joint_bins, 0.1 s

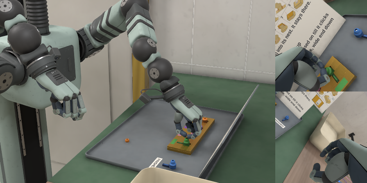R joints 162 60 50 116 74 -11 -37, 455 -308 175, 1 1 -100, 100 0 1, 10, tips 14 23 90, 14 56 92, 6 36 62, -8 34 55. L joints 126 -6 46 78 46 -7 -4, 604 -10 36, 0 0 -100, -100 1 0, 0, tips 14 -32 90, 16 -46 92, 5 -37 62, -8 -34 56. Torso joints 518. Base. Camera 1019 -879 549, -52 78 -36, 84 55 -1

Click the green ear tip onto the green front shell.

128 128 128 128 128 128 128 33 128 128 128 128 128 128 128 128 128 128 128 128 128 128 128 128 128 128 128 0 128 127 128 128 129 128 128 128 128 128 128 128 128 128 128 128
